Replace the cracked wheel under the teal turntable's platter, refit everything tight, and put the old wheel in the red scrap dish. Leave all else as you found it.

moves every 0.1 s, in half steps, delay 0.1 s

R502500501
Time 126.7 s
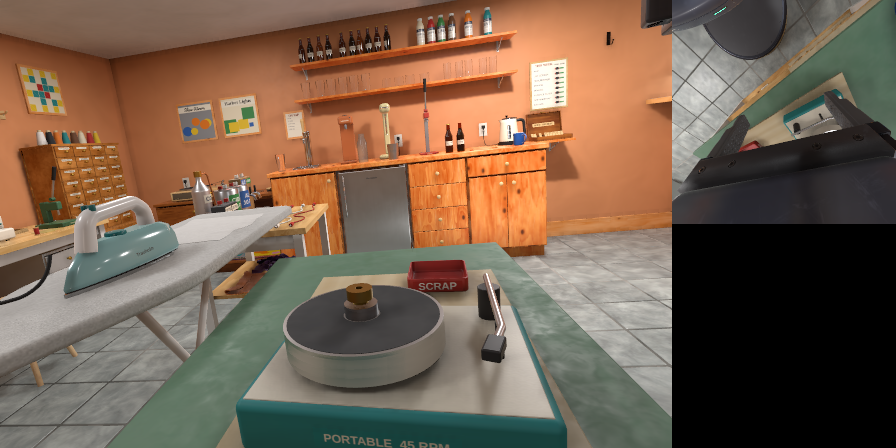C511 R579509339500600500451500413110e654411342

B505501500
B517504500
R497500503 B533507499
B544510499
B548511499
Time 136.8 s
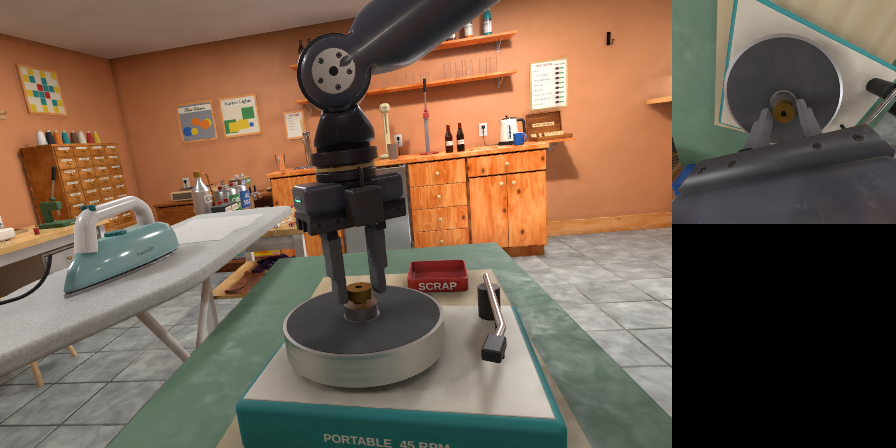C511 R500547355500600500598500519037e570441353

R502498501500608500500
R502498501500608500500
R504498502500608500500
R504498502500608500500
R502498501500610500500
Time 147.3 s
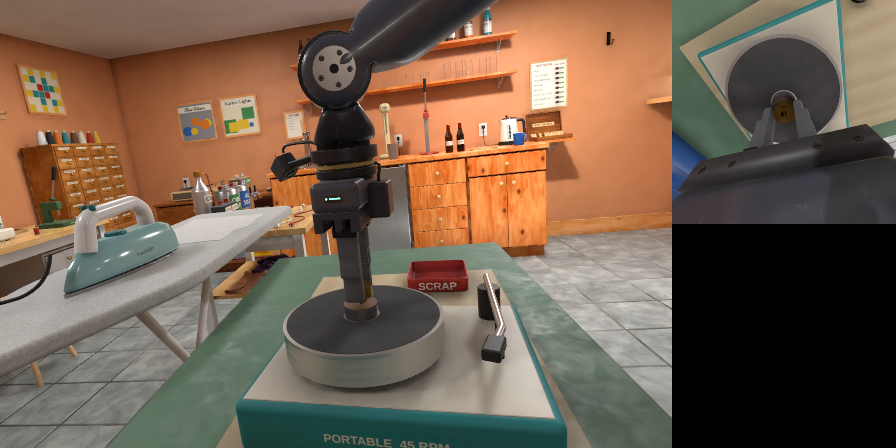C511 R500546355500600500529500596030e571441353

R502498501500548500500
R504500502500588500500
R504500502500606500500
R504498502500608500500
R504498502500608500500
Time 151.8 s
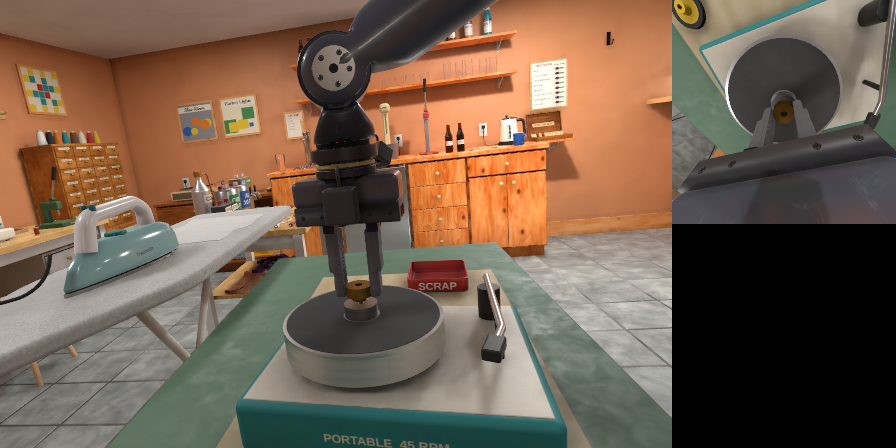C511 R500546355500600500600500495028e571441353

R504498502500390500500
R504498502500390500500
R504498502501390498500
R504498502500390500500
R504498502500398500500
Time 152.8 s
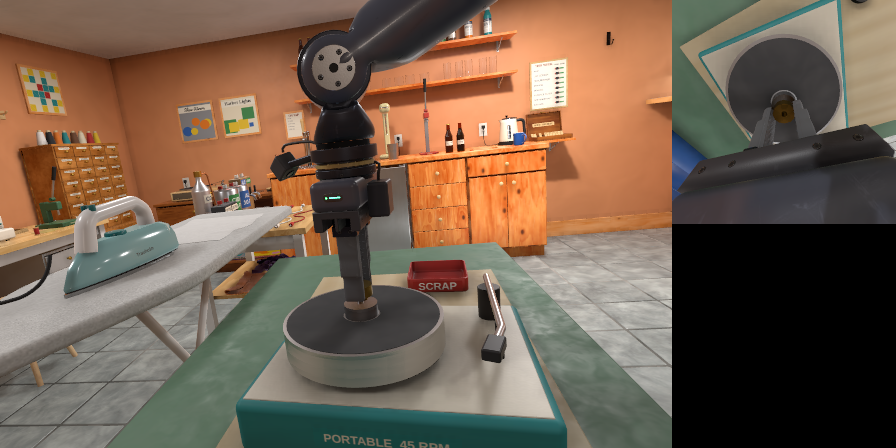C511 R500546355500600500528500596028e571441353

R504498502500512500509
R502498501502550501500
R501498498502588501500
R501498498500606500500
R502498501500608500500
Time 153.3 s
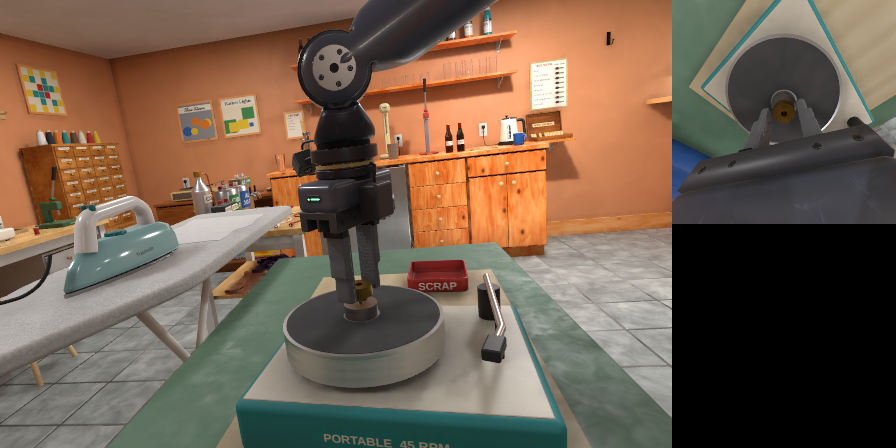C511 R500546355500600500576500565037e571441353

R504498502500610500500
R504498502499610502500
R502498501499608502500
R502498501500608500500
R502498501500608500500
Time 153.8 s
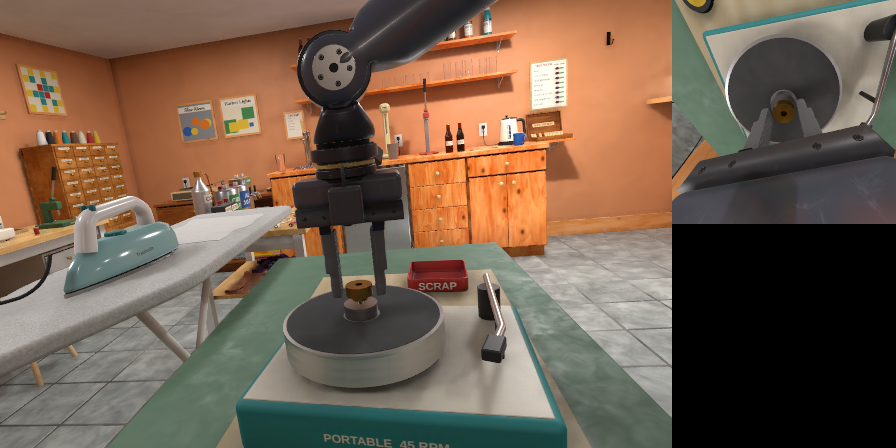C511 R500546355500600500595500469037e571441353

R502498501500610500500
R504498502500610500500
R504498502500610500500
R502498501500610500500
R502498501501608503500
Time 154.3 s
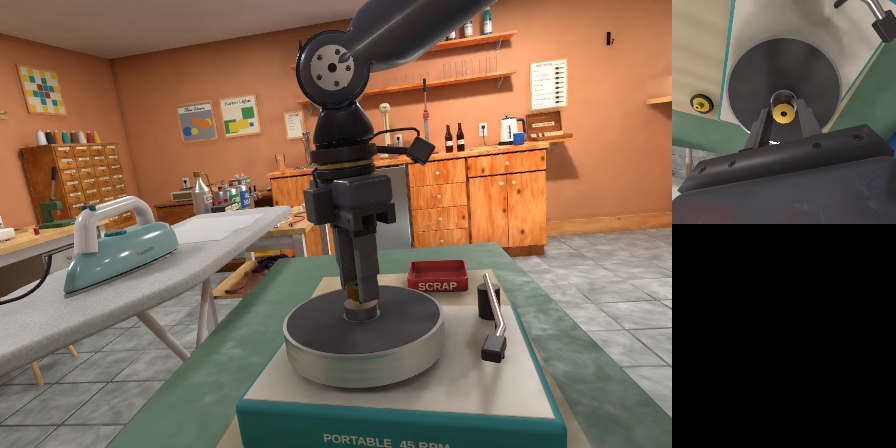C511 R500546355501600500521500402037e571441353

R502498501501610503500
R503498499500610500500
R502498501500608500500
R504498502499610502500
R504498502499610502500
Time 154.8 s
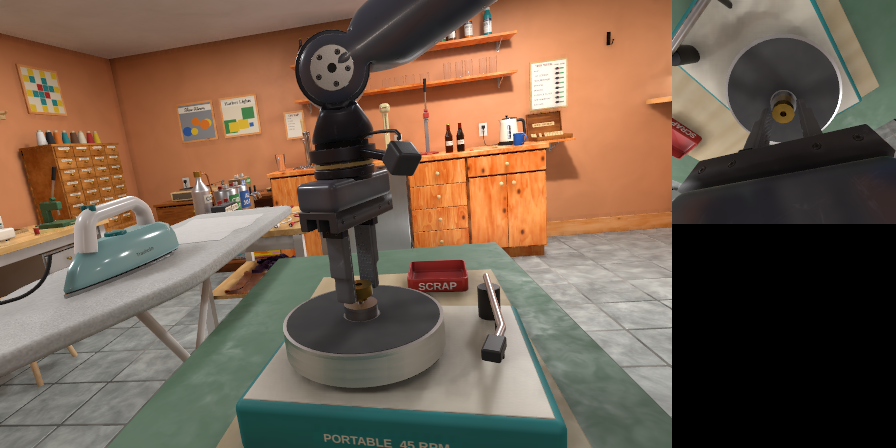C511 R500546355500600500425500433037e571441353

R502498501500608500500
R502498501500606500500
R502498501499610502500
R504498502499610502500
R504498502500602500481
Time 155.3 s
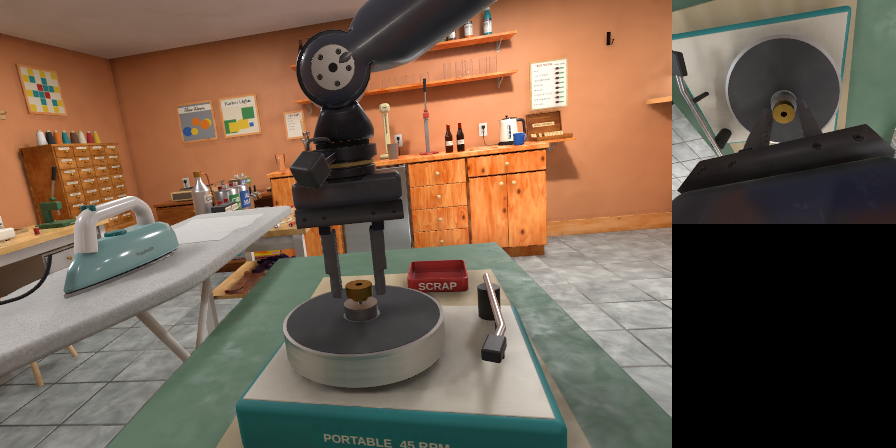C511 R500546355500600500404500529037e571441353

R502498501500566500500
R502498501500516500500
R502498501500460500500
R502498501500414500500
R502498501500392500500
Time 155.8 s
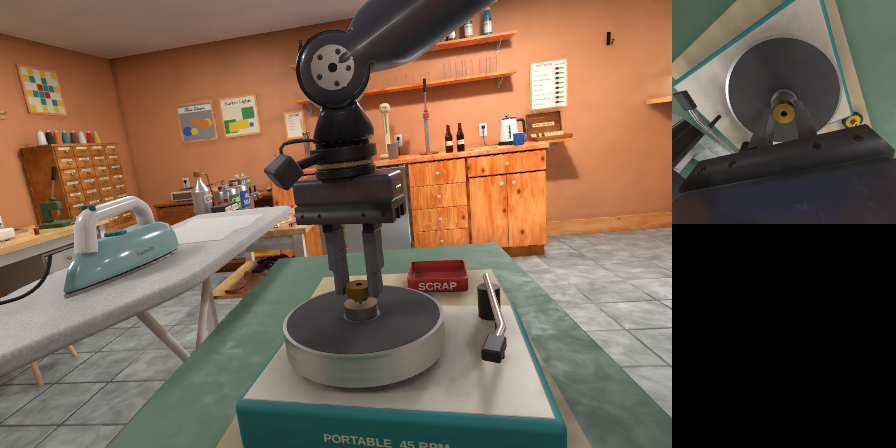C511 R500546355500600500403500526029e571441353

R502498501500390500500
R502498501500392500500
R502498501500392500500
R502496501500388500500
R502496501500388500500
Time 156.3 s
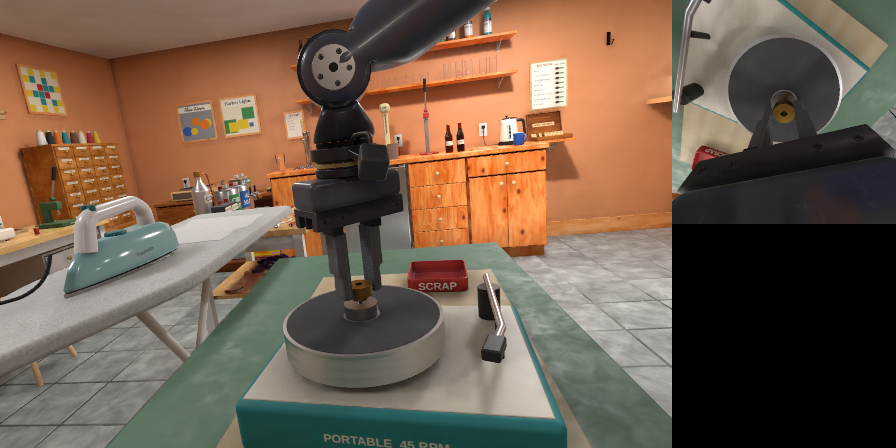C511 R500546355500600500430500429029e571441353

R502496501500392500500
R502496501500390500500
R502496501501388498500
R502496501501390498500
R502496501500390500500
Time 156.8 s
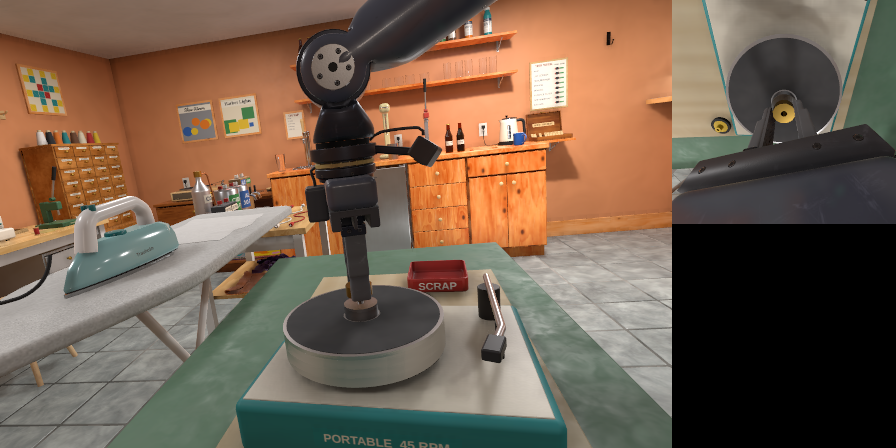C511 R500546355500600500525500403029e571441353

R502496501500388500500
R502494501500390500500
R502494501500390500500
R502494501500390500500
R502494501500390500500
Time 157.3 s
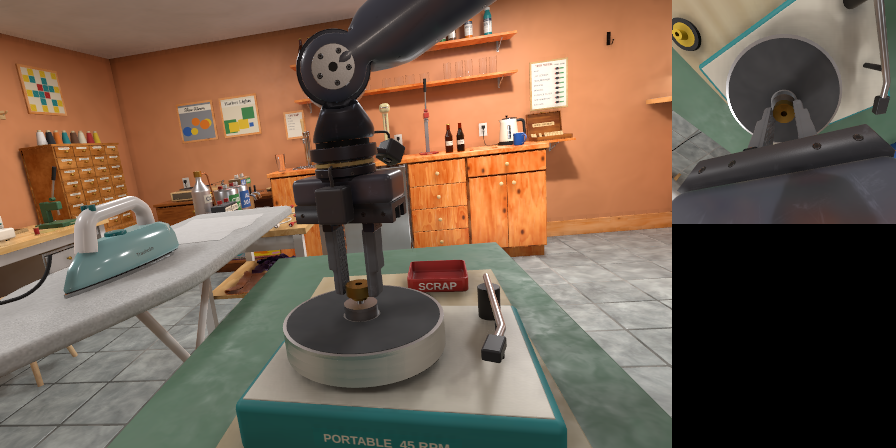C511 R500546355500600500596500474029e571441353

R502494501500388500500
R502494501500390500500
R502494501501390498500
R502494501501388498500
R502492501500390500500
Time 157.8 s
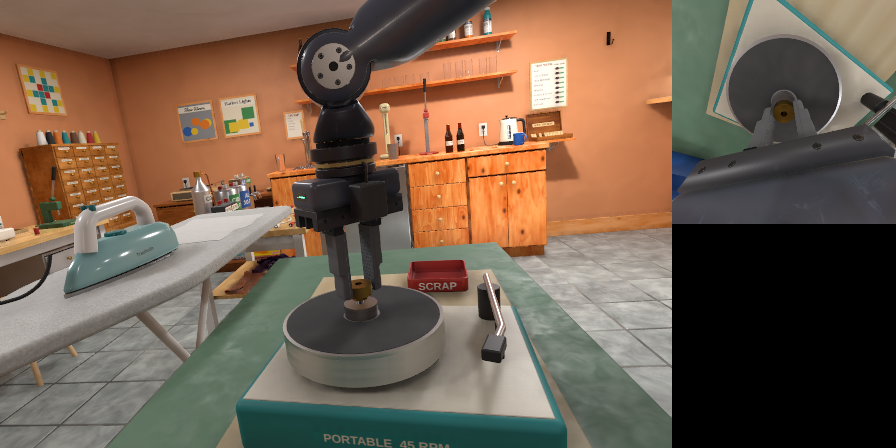C511 R500546355500600500570500571029e571441353

R502492501500400500500
R504498500500436500500
hold
R504498502500496500500
R502498501
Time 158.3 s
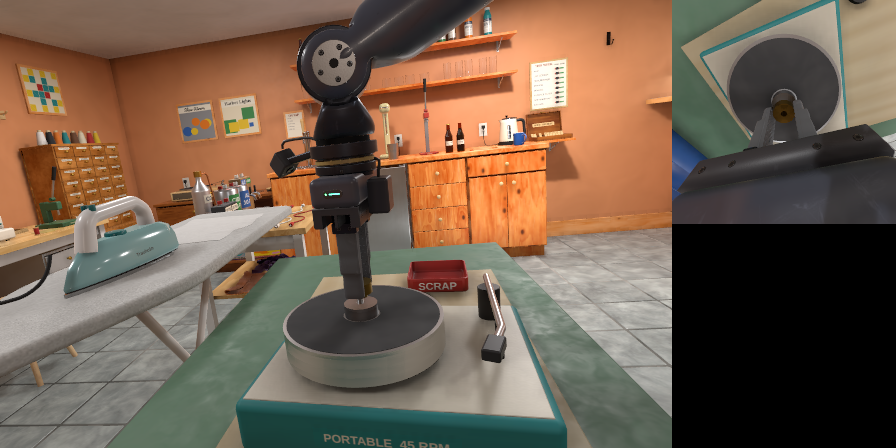C511 R500545355500600500528500596029e571440353

hold
R504496502
R504486502
R504476502
R506464507500504500500
R514458519500508500500
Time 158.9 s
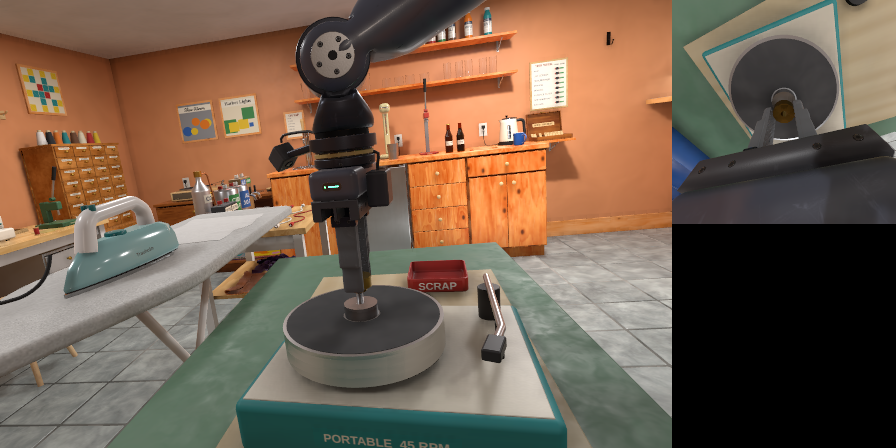C511 R500542355500600500529500596029e573438353

R531468545500518500500
R547484569500528500500
R552496578500534500500
R553502581500536500500
R555512582500534500500
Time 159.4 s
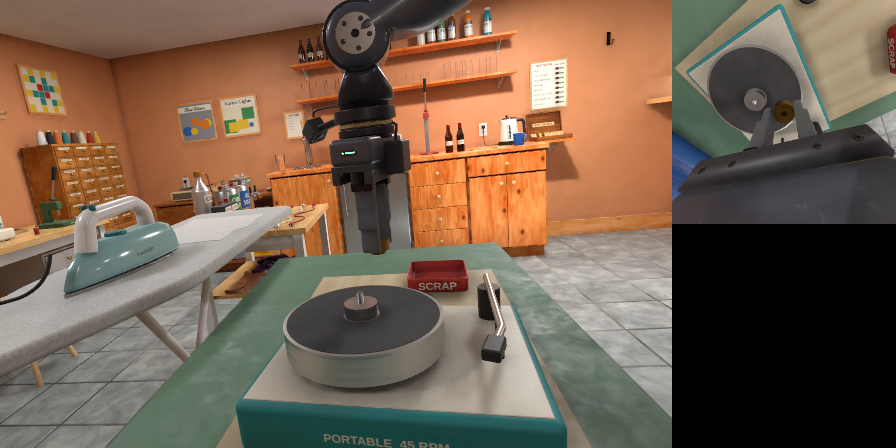C511 R510537370500600500550500587029e581432361

R554524583500534500500
R552540578500532500500
R547556569501530498500
R539572557501524498500
R529584545502518501500
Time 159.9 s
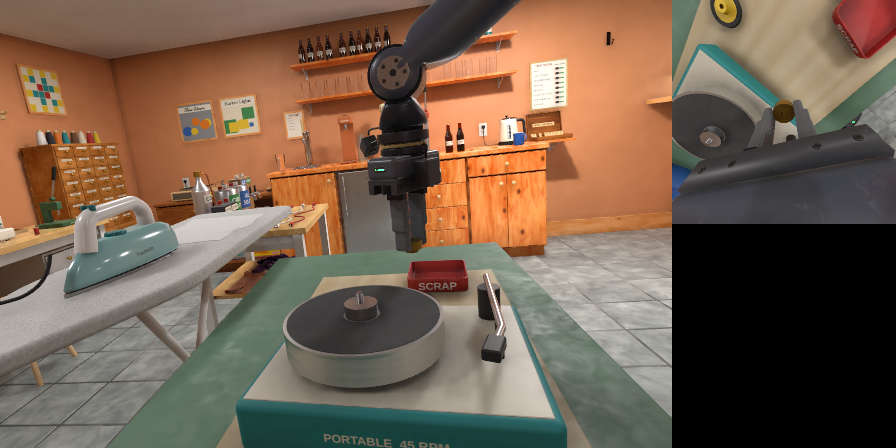C511 R523548391501600500574500568029e582434372

R521590528502512501500
R513590516500508500500
R507578509
R503560503
R503538499
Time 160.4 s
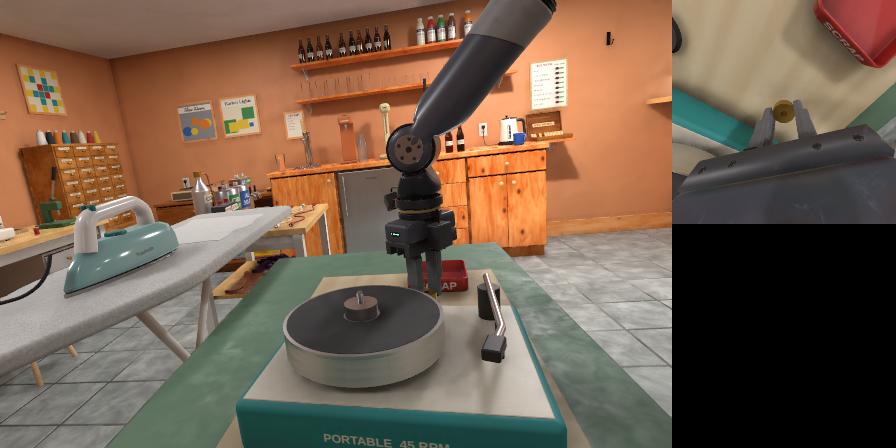C511 R527571397501600500579500561029e572446379

R503520499
hold
hold
R500502500500500500516
hold
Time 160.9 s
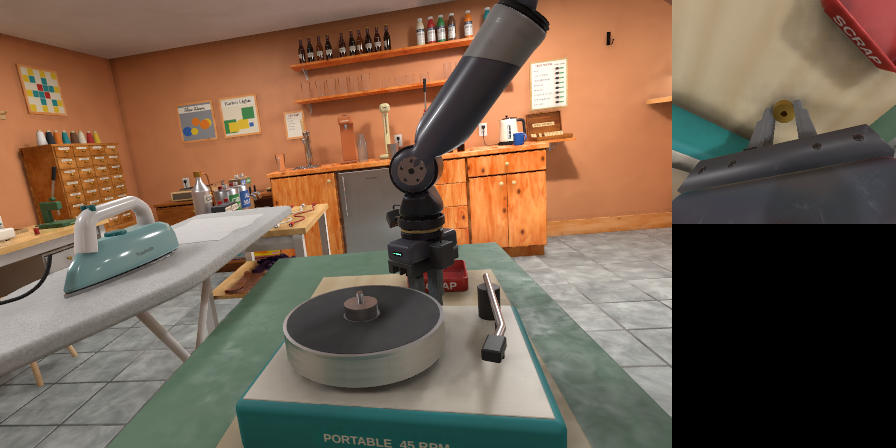C511 R527575397501600500579500561029e571447379

hold
hold
R503492499
R503472499
R502448501
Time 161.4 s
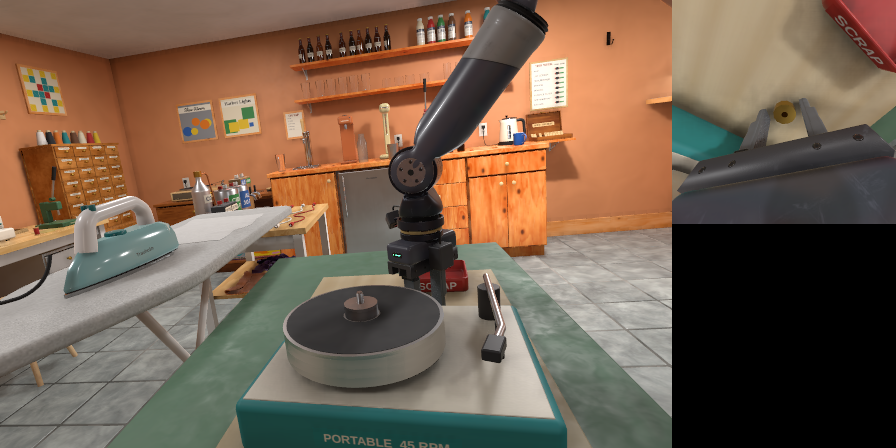C511 R527575397501600500579500561045e572446379

R499420497
R498404490500498500500
R488400478500494500500
R481408464500492500513
R470420448500488500500
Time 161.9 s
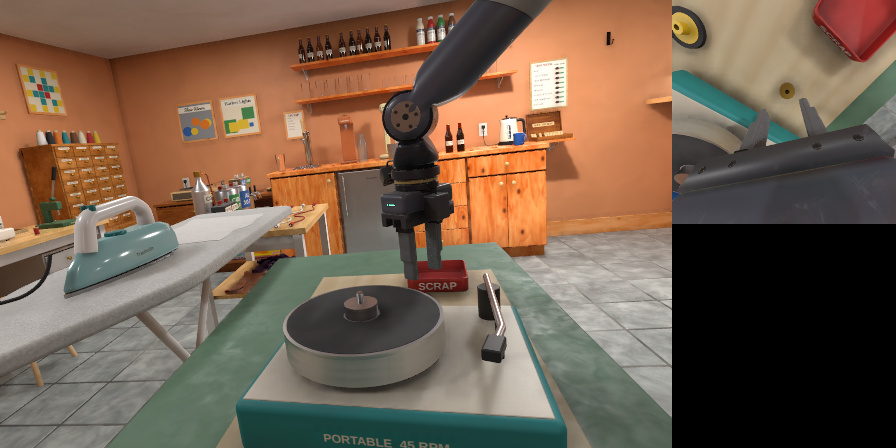C511 R524552394500600500577500563046e582433371

R460436435500484500500
R452458423500480500500
R448476417500478500500
R447488415500480500500
R449496416499480502500
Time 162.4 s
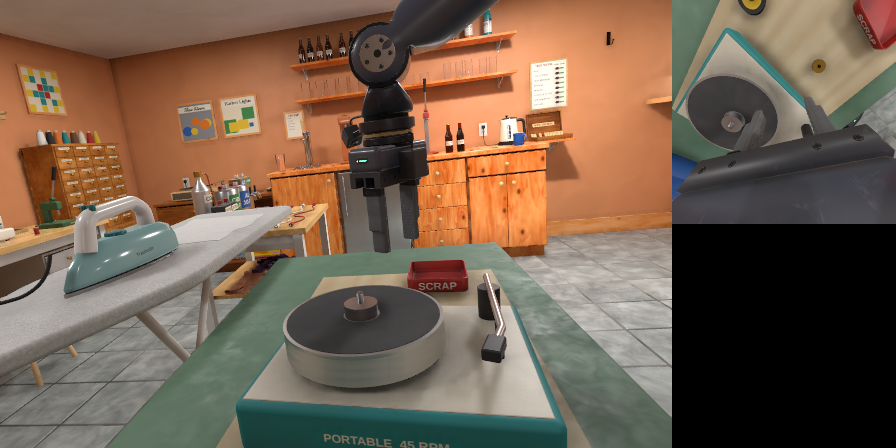C511 R512539373500600501565499576058e579433360

R450508418497480501500
R455518427498480499500
R473530452500488500500
R490536478499496502500
R498524495499498502500
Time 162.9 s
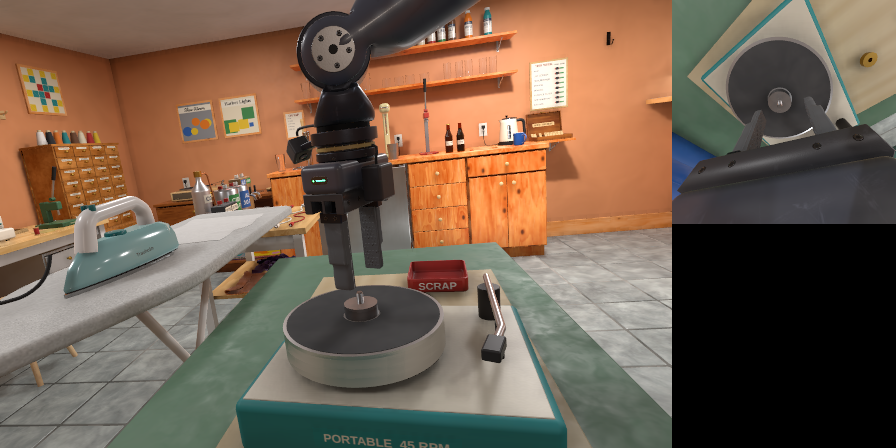C511 R500544355501600501553499585058e571440353

hold
hold
hold
R503508503
R503518503
R502522501
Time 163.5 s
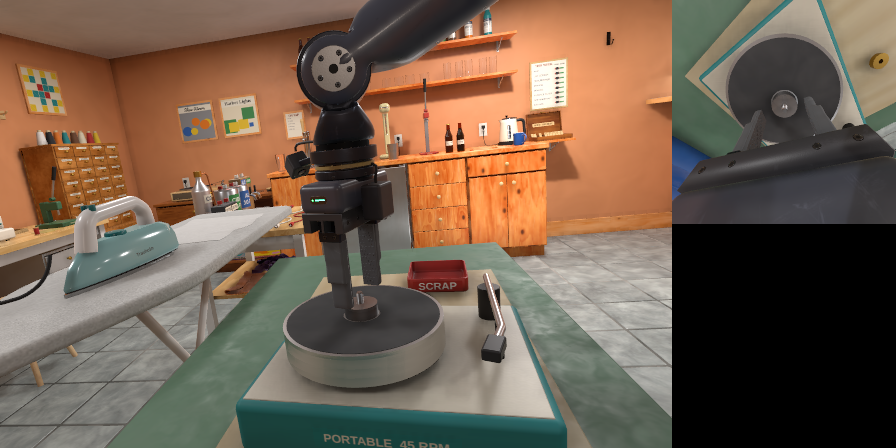C511 R500548355500600500552500585058e570442353

R502518501
hold
R504502502
R504498502500500500460
R502498501500500500460
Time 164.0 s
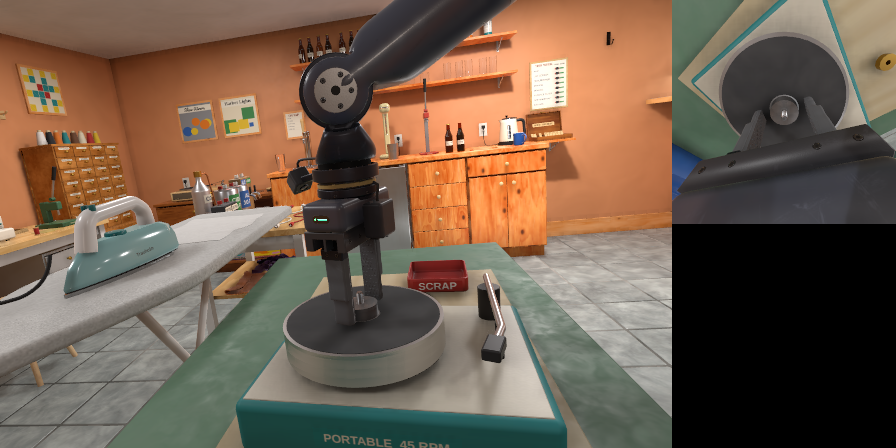C511 R500551355500600500552500585058e569443353

R502498501500500500460
R503498499500500500460
R502498501499500502463
hold
hold
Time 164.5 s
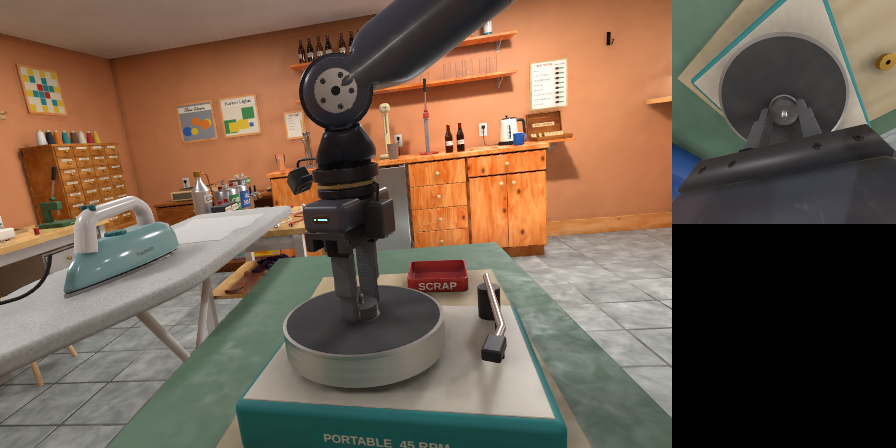C511 R500551355500600500552500585037e569443353

hold
R502498501500500500500
R502494501
R502476501
R502452501
R502436501
R505432504500502500500
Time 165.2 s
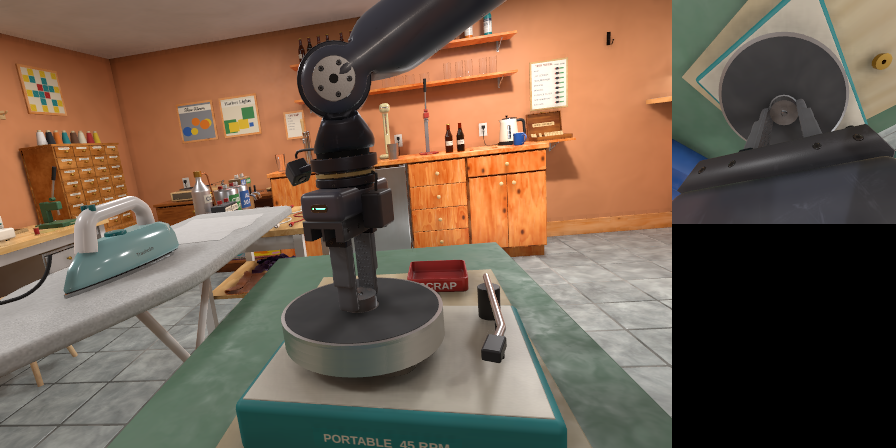C511 R500545355500600500552500585037e572440353

R514432523500506500500
R526436548500510500500
R539460573500516500500
R547484589500522500500
R550494597500522500500
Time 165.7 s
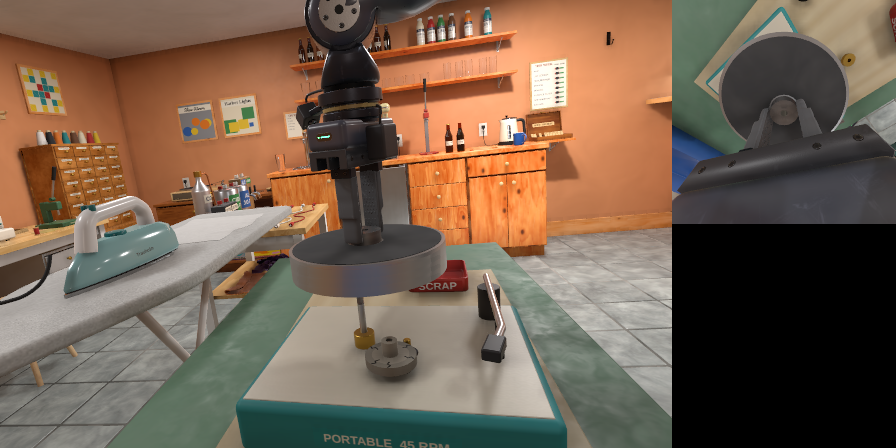C511 R506531367500600500561500580037e581432359

R551496600500522500500
R552496598500524500500
R553494596500524500500
R552496598500522500500
R550496597500522500500
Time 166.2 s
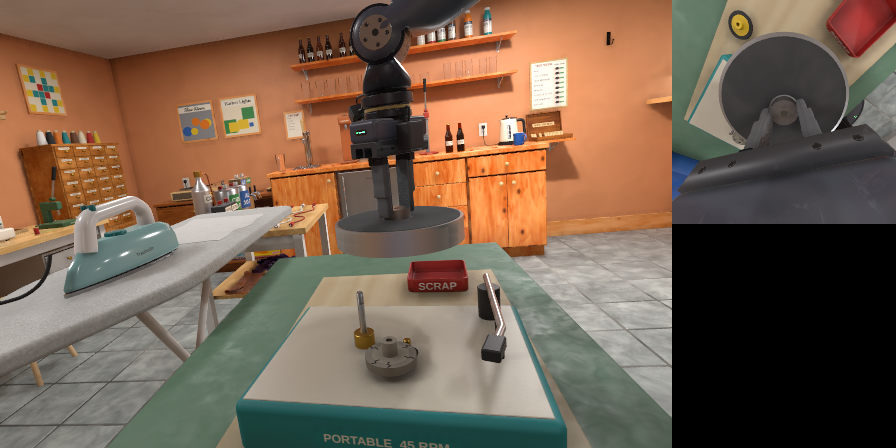C511 R520531394500600499577500564037e588428371

R550494597502522501500
R551496600502522501500
R552496598500522500500
R552496598501524498500
R550496597501524498500
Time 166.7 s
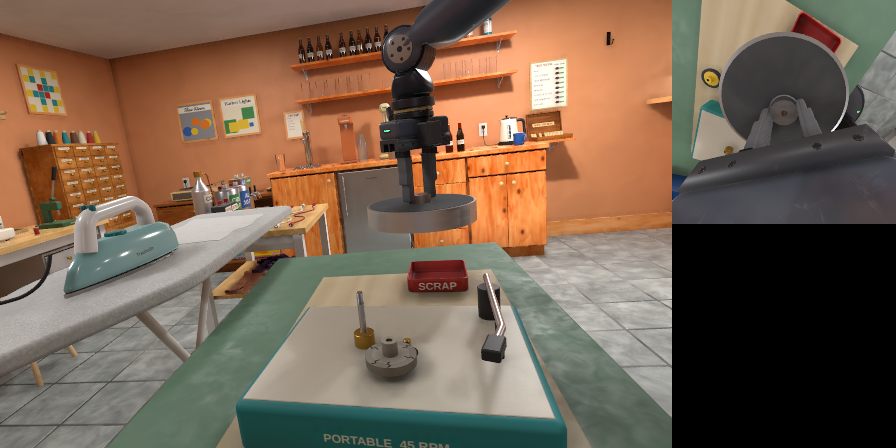C511 R533531421500600499589500546037e594429383

R549496596500522500500
R550496597502522501500
R550498597502522501500
R551504595500522500500
R550514593500522500500
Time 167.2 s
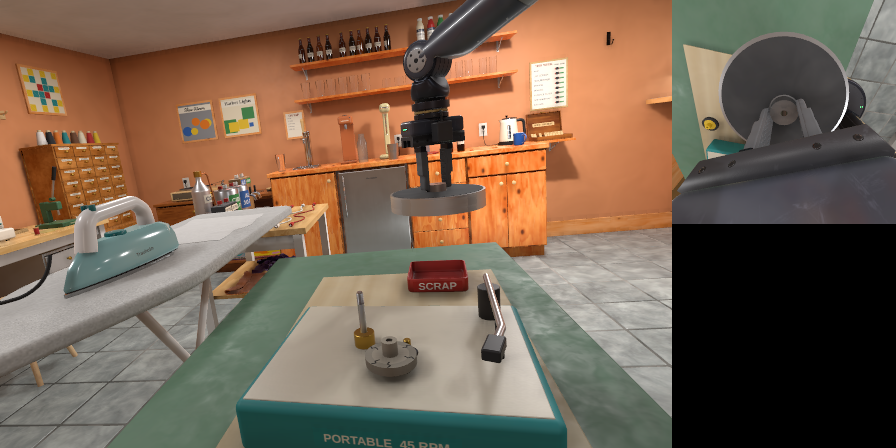C511 R547532448500600500597500526037e598434396

R547530589502522501500
R542546581502520501500
R534566569500516500500
R529582555500512500500
R520592535500508500500
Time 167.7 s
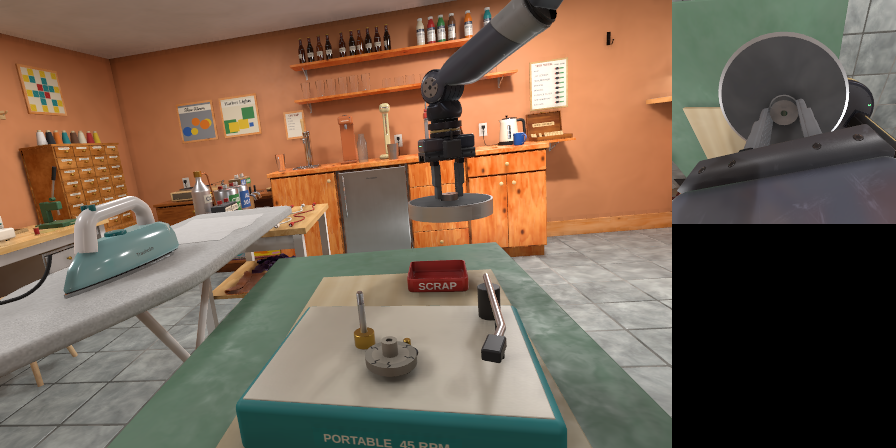C511 R558546471500600499600500508037e599446412

R513598521502506501500
R505584509
R503566503
R501540498
R502520496
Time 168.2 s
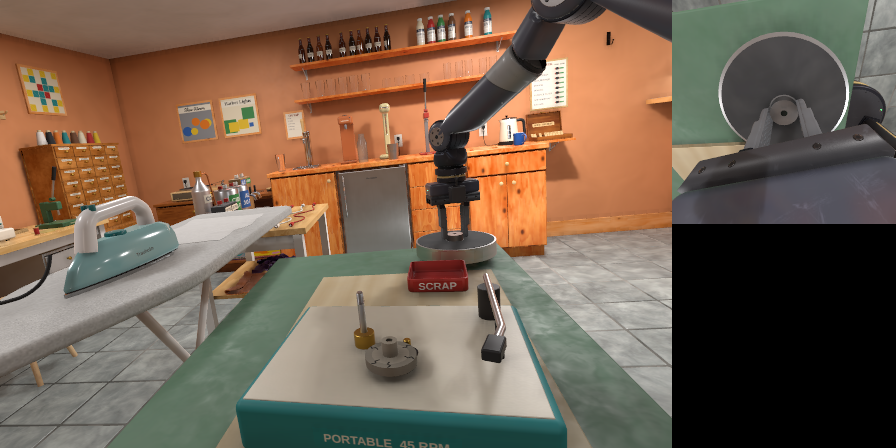C511 R561569476500600500600500504037e597459419

R499506497
hold
R501496498500500500500
hold
hold
R501502498
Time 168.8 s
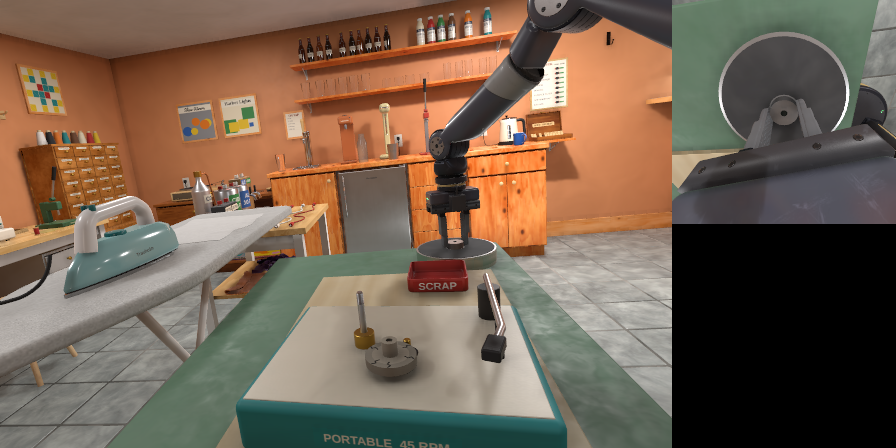C511 R561571476500600500600500504037e596459419

R501506498
R501496498
hold
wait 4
R503498499500500500521
hold
